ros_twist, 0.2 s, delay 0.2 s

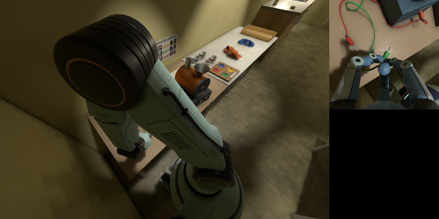R 281 63 114, 28 -40 -87, -80 -60 2, 11, tips 0 -10 140, -2 9 143, 18 -10 95. Base. Camera 25 160 772, 42 -40 -82, -68 -73 0

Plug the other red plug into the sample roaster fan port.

twist: {linear: {x: 0.008, y: 0.136, z: -0.090}, angular: {x: 0.00, y: 0.03, z: 0.42}}
gripper: {position: 0.000}
thumb: {thumb_x: 0.000, thumb_y: 0.000, thumb_z: 0.000}
index: {index_x: 0.000, index_y: 0.000, index_z: 0.000}
middle: {middle_x: 0.000, middle_y: 0.000, middle_z: 0.000}
cmd_vel: {linear: {x: 0.000, y: 0.000}, angular: {z: 0.00}}
